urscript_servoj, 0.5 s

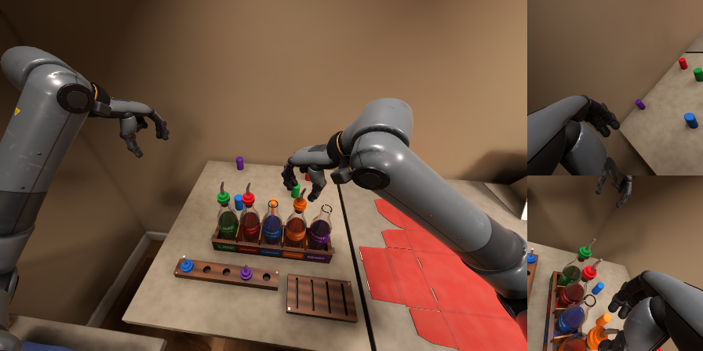R joints 45 46 -30 133 64 -87 23, 480 -32 260, 1 1 -100, 62 79 2, 39, tips 16 18 123, 26 73 124, 6 75 124, -13 42 61. L joints 22 59 13 120 66 -95 15, 540 357 319, 6 -1 -100, -97 25 -7, 64, tips 16 -6 123, 27 -87 125, 6 -87 125, -13 -40 66. Torso joints 687. Base. Head 8 41. Camera 133 11 600, 75 10 -66, 13 -99 0
servoj([0.7853, 0.8015, -0.5243, 2.3140, 1.1220, -1.5147, 0.4058]) # right
rq_move(152) # right
set_thumb([0.016, 0.018, 0.123]) # right
set_index([0.026, 0.073, 0.124]) # right
set_middle([0.006, 0.075, 0.124]) # right
set_ring([-0.013, 0.042, 0.061]) # right
servoj([0.3816, 1.0331, 0.2284, 2.1025, 1.1515, -1.6549, 0.2600]) # left
rq_move(85) # left
set_thumb([0.016, -0.006, 0.123]) # left
set_index([0.027, -0.087, 0.125]) # left
set_middle([0.006, -0.087, 0.125]) # left
set_ring([-0.013, -0.040, 0.066]) # left
set_torso([0.687])
set_base([0.000, 0.000, 0.0000])
set_head([0.1311, 0.7193])

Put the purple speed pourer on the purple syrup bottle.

servoj([0.8102, 0.7600, -0.5600, 2.3459, 1.1546, -1.5119, 0.3728]) # right
rq_move(155) # right
set_thumb([0.016, 0.020, 0.123]) # right
set_middle([0.006, 0.074, 0.125]) # right
set_ring([-0.013, 0.041, 0.066]) # right
servoj([0.3803, 1.0324, 0.2287, 2.1022, 1.1511, -1.6542, 0.2592]) # left
set_thumb([0.016, -0.007, 0.123]) # left
set_ring([-0.013, -0.041, 0.066]) # left
set_base([0.000, 0.000, -0.0001])
set_head([0.1334, 0.7198])
